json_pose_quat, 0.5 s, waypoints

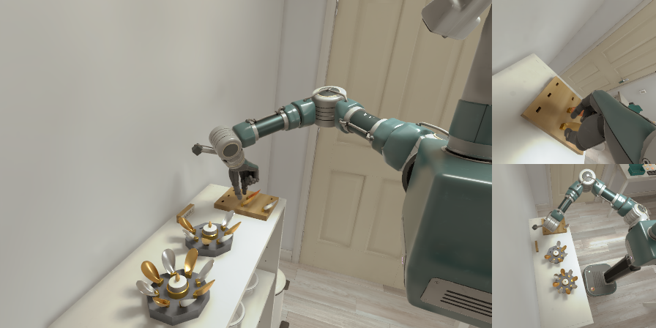R 531 -275 63, -16 -1 -99, 6 -100 0, 11, tips 16 29 124, 15 66 125, 7 44 74, -10 41 66, -22 39 60. Camera 192 500 490, 37 -86 -36, -91 -41 6
{"arm": {"position": [0.531, -0.275, 0.063], "rotation": [0.005, 0.996, 0.027, -0.081], "gripper": 0.011, "thumb": [0.016, 0.029, 0.124], "index": [0.015, 0.066, 0.125], "middle": [0.007, 0.044, 0.074], "ring": [-0.010, 0.041, 0.066], "little": [-0.022, 0.039, 0.060]}}

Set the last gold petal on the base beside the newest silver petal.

{"arm": {"position": [0.526, -0.276, 0.035], "thumb": [0.016, 0.029, 0.123], "index": [0.015, 0.065, 0.125], "middle": [0.006, 0.044, 0.074], "ring": [-0.010, 0.041, 0.065], "little": [-0.021, 0.039, 0.060]}}
